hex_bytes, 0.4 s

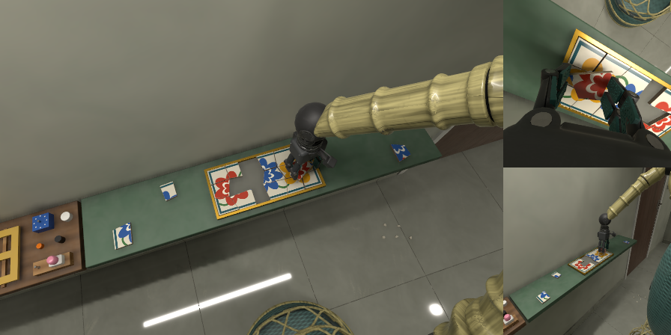R 121 796 366, 1 100 0, -88 1 -47, 64. Base. Camera 856, -3 91 41, 100 4 0

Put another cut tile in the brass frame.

6D1CFF7F78017FCB60775800800800
